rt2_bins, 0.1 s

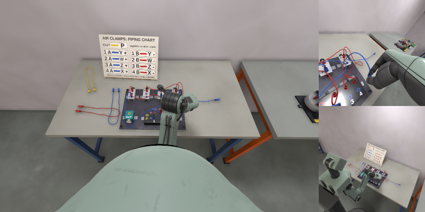R 522 -117 177, 21 12 -97, 49 -87 0, 0, tips 20 43 148, 22 71 151, 8 54 76, -13 52 67. Base. Head 0 56. Camera 101 0 811, 56 0 -83, 0 -100 0

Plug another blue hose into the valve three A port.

0 123 135 123 134 118 126 254 128 128 128 128 126 128 128 128 128 128 128 128 128 128 128 128 128
